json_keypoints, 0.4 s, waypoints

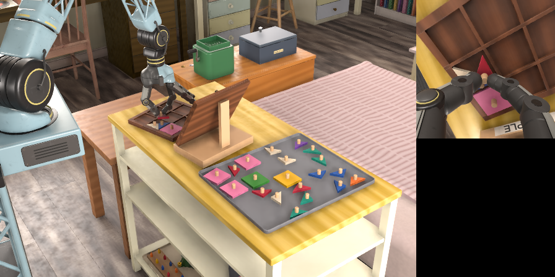R 530 326 69, 1 0 -100, 99 -13 1, 6, tips 0 -17 177, 30 126 156, 0 12 180, -30 126 156. Base. Camera -34 -1352 983, 35 79 -51, 90 -43 -4
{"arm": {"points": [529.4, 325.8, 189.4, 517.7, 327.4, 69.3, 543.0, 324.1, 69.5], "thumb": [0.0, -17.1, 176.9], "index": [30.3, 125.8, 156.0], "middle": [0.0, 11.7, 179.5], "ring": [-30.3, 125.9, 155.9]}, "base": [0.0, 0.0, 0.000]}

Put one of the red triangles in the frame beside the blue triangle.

{"arm": {"points": [530.4, 326.1, 171.5, 521.4, 327.3, 51.4, 541.2, 324.9, 51.6], "thumb": [0.0, -9.7, 174.1], "index": [30.3, 127.6, 154.1], "middle": [0.0, -0.1, 174.6], "ring": [-30.3, 128.3, 153.2]}, "base": [0.3, 0.0, 0.000]}
